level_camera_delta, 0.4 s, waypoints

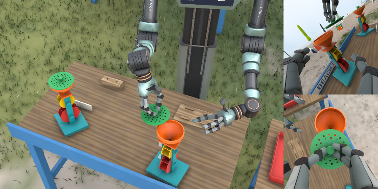R 42 1050 920, 26 93 -27, -73 1 -68, 12, tips 0 -17 145, 12 12 146, -12 12 146. L 238 1134 910, -95 10 -30, -19 55 81, 110, tips 0 64 145, 12 -62 147, -12 -63 147. Base. Camera 2153, -1 72 69, 100 1 0

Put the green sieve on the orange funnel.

R553500441500476500488t500512495i500490496m500490496 L501500499500500500501t500500500i500500500m500500500 B500500500
